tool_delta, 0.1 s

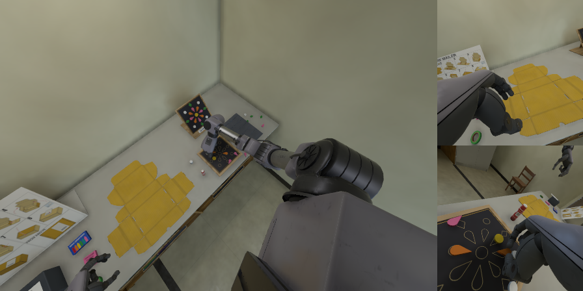R -44 850 352, 0 100 0, -45 0 -89, 4, tips 15 31 109, 22 55 110, 5 45 62, -12 43 55, -28 40 51. L -383 647 -166, 22 94 26, 76 -1 -64, 50, tips 15 -14 124, 23 -79 125, 5 -79 125, -11 -41 66, -27 -38 59. Base. Head -60 65. Camera 1660, 0 90 43, 100 0 0

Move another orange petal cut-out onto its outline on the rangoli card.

R500501505500500499496t502509496i499493496m500500500r500500500l500500500 L500500500t500500500i500501500m500499500r500500499l500500500 B500500500
